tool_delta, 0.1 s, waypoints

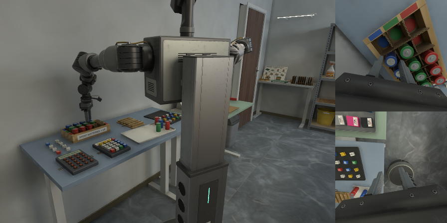R 282 326 1456, -1 100 0, 91 0 -41, 42. L -537 460 1308, 0 100 0, 7 0 -100, 42. Base. Camera 545, 0 30 96, 100 -1 0

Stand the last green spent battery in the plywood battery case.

R499500499500500500500 L510501470500500499500 B500500500
